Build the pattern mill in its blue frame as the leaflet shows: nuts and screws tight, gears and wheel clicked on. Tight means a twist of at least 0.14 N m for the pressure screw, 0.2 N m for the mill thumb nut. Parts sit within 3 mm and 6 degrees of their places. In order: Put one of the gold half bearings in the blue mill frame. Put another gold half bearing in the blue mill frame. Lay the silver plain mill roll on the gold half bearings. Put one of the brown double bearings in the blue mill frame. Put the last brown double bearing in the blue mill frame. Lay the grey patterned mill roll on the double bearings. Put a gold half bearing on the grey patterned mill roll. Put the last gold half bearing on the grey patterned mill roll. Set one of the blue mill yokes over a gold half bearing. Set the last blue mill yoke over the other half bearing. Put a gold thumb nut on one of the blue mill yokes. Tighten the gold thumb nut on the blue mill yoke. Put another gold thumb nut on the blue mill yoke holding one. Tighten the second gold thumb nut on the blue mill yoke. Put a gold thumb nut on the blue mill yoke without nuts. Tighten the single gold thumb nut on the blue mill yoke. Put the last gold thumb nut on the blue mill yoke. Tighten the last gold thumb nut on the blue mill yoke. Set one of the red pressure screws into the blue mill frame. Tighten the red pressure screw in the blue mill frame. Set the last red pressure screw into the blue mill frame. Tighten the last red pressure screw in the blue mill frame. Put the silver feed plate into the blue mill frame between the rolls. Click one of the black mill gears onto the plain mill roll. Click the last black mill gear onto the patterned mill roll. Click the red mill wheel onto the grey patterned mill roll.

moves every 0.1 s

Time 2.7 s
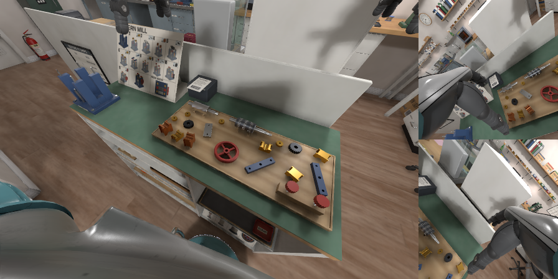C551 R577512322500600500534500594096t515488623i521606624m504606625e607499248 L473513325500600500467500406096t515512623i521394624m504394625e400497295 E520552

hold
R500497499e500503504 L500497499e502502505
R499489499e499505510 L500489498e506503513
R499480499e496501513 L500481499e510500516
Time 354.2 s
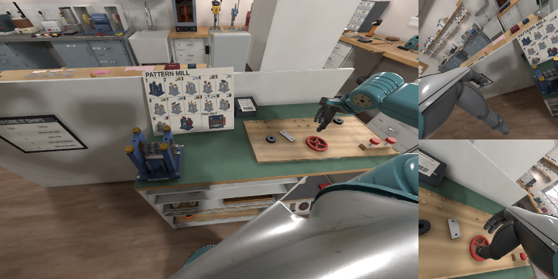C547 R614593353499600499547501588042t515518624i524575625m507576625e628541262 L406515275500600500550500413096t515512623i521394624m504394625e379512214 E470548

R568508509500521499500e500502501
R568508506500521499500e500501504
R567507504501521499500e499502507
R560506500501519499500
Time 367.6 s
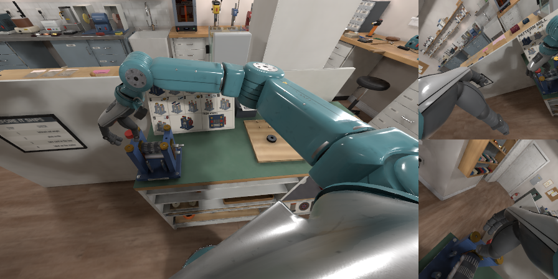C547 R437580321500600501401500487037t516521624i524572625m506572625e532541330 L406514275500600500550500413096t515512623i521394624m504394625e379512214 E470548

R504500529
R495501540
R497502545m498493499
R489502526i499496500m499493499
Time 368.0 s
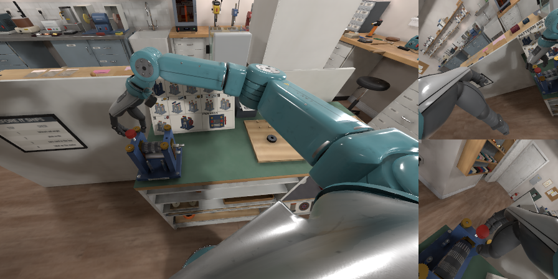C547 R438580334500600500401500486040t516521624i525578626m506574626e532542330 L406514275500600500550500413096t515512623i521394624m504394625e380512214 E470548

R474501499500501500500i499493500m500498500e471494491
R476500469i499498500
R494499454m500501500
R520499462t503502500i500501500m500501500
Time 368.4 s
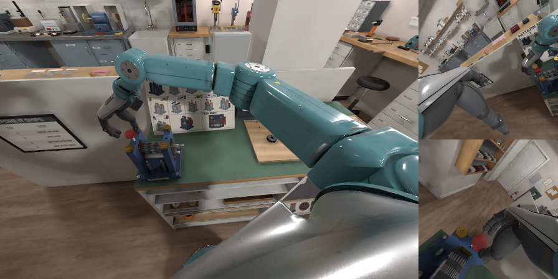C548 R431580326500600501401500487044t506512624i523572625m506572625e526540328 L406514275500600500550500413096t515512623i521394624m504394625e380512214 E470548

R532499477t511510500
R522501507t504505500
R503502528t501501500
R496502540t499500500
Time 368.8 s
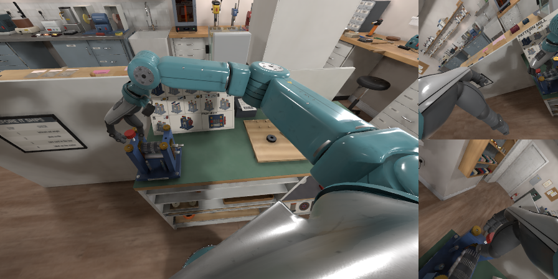C547 R438580325499600500401499486039t516522624i524572625m507578626e533541331 L406513275500600500550500413096t515512623i521394624m504394625e379512214 E470548

R499502544m499494499
R489501525500501499500m500495499
R474500498i499493499e471495490
R476499470i500498500m500500499e482494493
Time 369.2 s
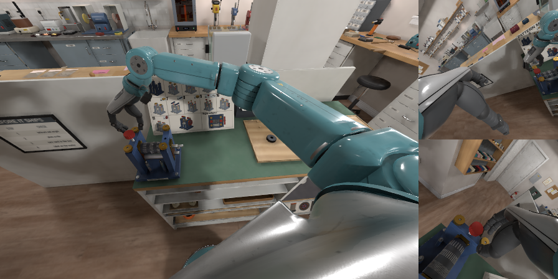C548 R432581334500600499401500487036t515522624i524572625m507572625e525541328 L406513275500600500550500413096t515512623i521394624m504394625e379512213 E470548

R495499455m500501500e502495501
R520500462e522498508
R533500476t512509501e534500511
R522500506t505505500
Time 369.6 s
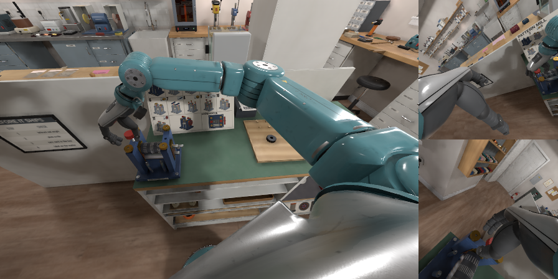C547 R437580321500600500401500487037t515520625i524572626m507573625e532540330 L406514275500600500550500413096t515512623i521394624m504394625e379512214 E470548

R503501529t501502500
R495501541t499500500
R499502543m498494499
R489501525m499495499
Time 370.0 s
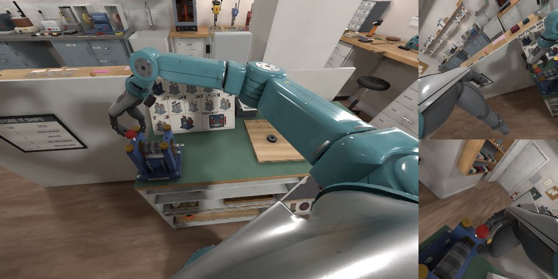C547 R437580333500600500401500487039t515521625i525578626m506573626e532541330 L406513275500600500550500413096t515512623i521394624m504394625e380512214 E470548

R474501499i498493499m500499500
R477500470i499498500
R495500455i500500499e503494501
R520499462i500501500
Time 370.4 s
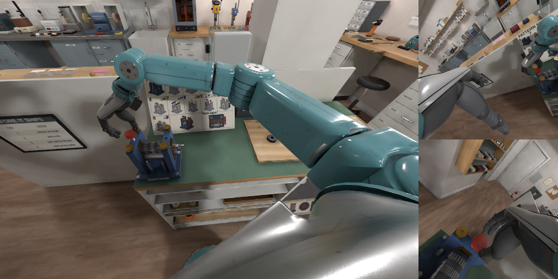C548 R431581326501600501401501487044t505513624i523571625m506572625e526540328 L406513275500600500550500413096t515512623i521394624m504394625e380512213 E470548

R533499476t512510500
R522500506
R503501529t501501500
R496501541
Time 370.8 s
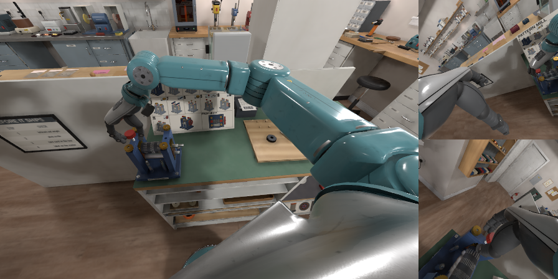C547 R438580325500600500401500487038t516522624i523572625m508578627e533541331 L406513275500600500550500413096t515512623i521394624m504394625e379512214 E470548

R499502544m498494499
R489502524t499500500m499495499
R474501498i500494499m500499499
R477500470i500498500e483493494
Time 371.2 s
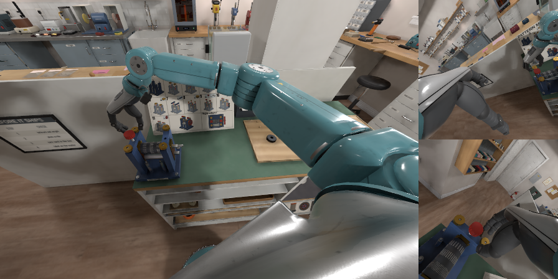C548 R432581334500600499401500487036t515521625i524572625m506572625e525541328 L406513275500600500550500413096t515512623i521394624m504394625e379512214 E470548

R495499455m500501500
R520499462i500501500
R533499476t512509500
R522500506
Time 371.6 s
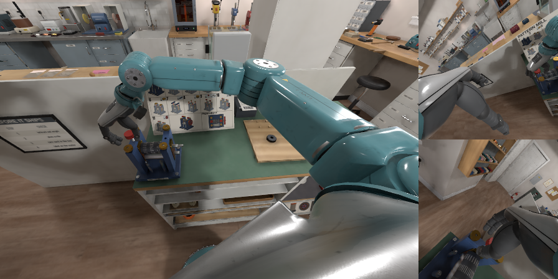C547 R437580321500600501401500487037t514520625i524572625m506572625e532539330 L406513275500600500550500413096t515512623i521394624m504394625e379512214 E470548

R503501528t501501500
R496501540
R499502544m499494499
R489502525i499496500m500495499
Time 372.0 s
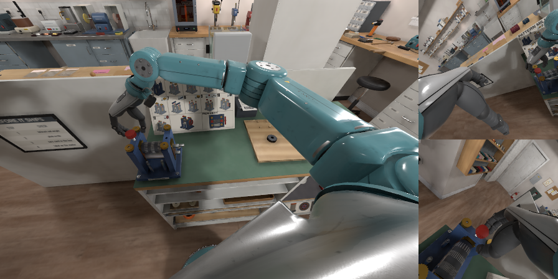C547 R437581334500600500401500487040t516521624i525578626m506573625e532541330 L406513275500600500550500413096t515512623i521394624m504394625e380512214 E470548

R474501498i499493500m500499500
R477500470i500498500e482494494
R495499455
R520499462
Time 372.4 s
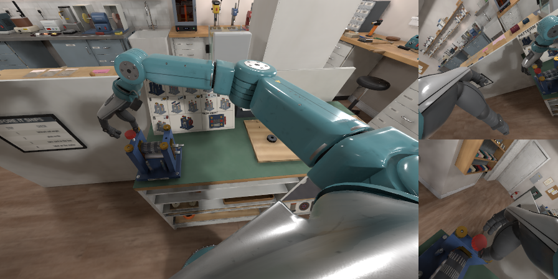C548 R431581326501600501401501487044t505513624i524572626m506572625e526539328 L406513275500600500550500413096t515512623i521394624m504394625e380512214 E470548

R532499476t511510500
R522501506
R504501528t501502500
R496501540t499500500
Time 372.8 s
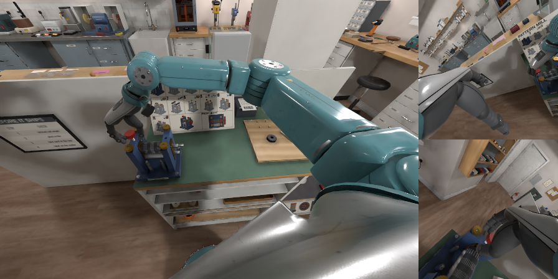C547 R438580325500600500401500487038t516522624i524572626m508578626e533540331 L406513275500600500550500413096t515512623i521394624m504394625e379512214 E470548

R499502544t499499500
R489502525m499495499
R474501499i499494499m500499500e473496490
R477499470i499499500e482494493
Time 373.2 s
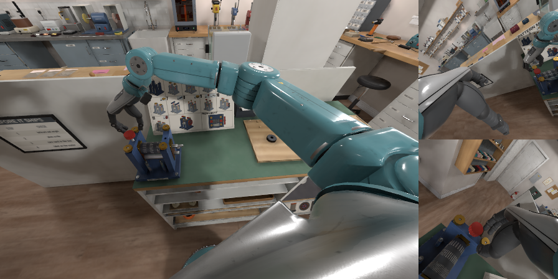C548 R432581334500600499401500487036t515521624i524572625m506572625e525540328 L406513275500600500550500413096t515512623i521394624m504394625e379512213 E470548

R495499454e503494501
R520500461
R533500476t513510501
R522499507t505506500
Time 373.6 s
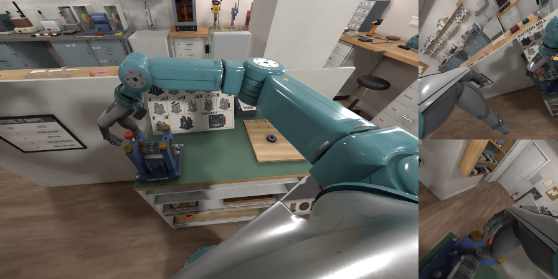C547 R437581321500600501401500487037t515520624i523572626m506572626e532539330 L406513275500600500550500413096t515512623i521394624m504394625e379512214 E470548

R504501529t501502500i501500500
R496501540t499500500
R499502544
R489501525m499494498
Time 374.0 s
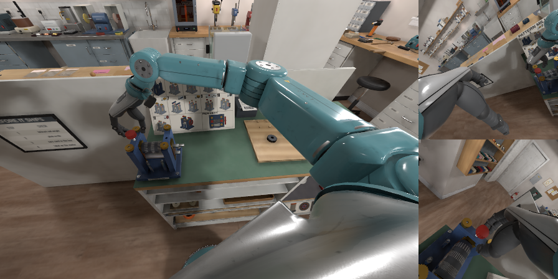C547 R437581334500600500401500487039t516522625i525577626m507573626e532540330 L406513275500600500550500413096t515512623i521394624m504394625e380512214 E470548

R475500500i498494499m500499499e473497490
R483499481e487495495
R504500476i499500500e511496504
R514501485i500501500
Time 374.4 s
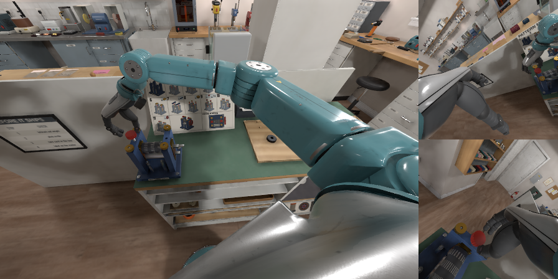C547 R433581330501600500401501487037t513520625i523572625m506572625e527540329 L406514275500600500550500413096t515512623i521394624m504394625e380512214 E470548

R508500493
hold
hold
hold
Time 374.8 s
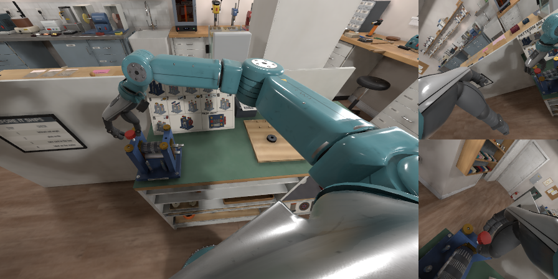C547 R434581328500600500401500487036t515521625i523573625m507572625e529539329 L406513275500600500550500413096t515512623i521394624m504394625e379512214 E470548

hold
hold
R501499500
hold
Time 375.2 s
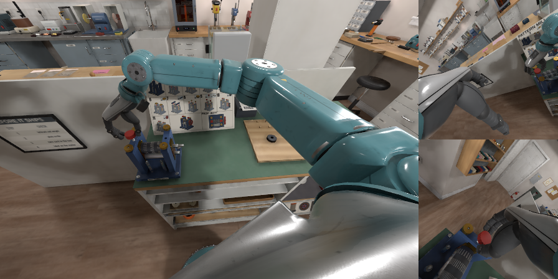C547 R434581328500600500401500487036t515521625i523573625m507572625e529539329 L406513275500600500550500413096t515512623i521394624m504394625e379512214 E470548

hold
hold
hold
Rt500506500i500495500m500496501
hold
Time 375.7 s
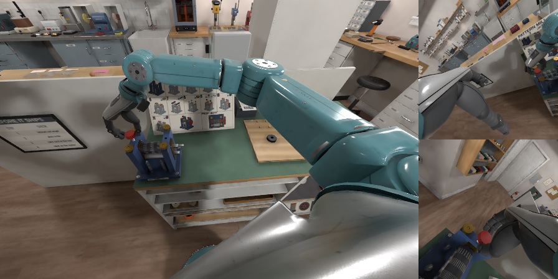C547 R435581328500600500401500487031t515524625i523570625m507570625e529539329 L406513275500600500550500413096t515512623i521394624m504394625e379512214 E470548

Rt500506500i500495500m500495500
Rt500500499i500495500m500494500
Ri501500500m500497500
Rt501511498i500496499m500496498
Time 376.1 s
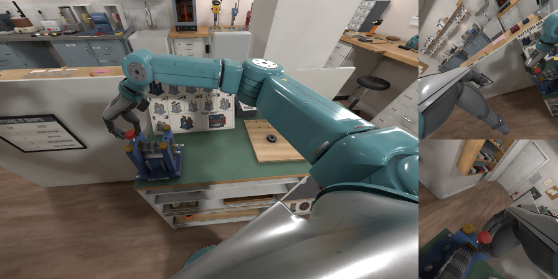C547 R435581328500600500401500487028t515524624i524567626m507567626e529539329 L406513275500600500550500413096t515512623i521394624m504394625e379512214 E470548

Rt502521495i499492498m499493497
Rt502521495m499493497
Rt501518495m500492497
hold
Ri498491498
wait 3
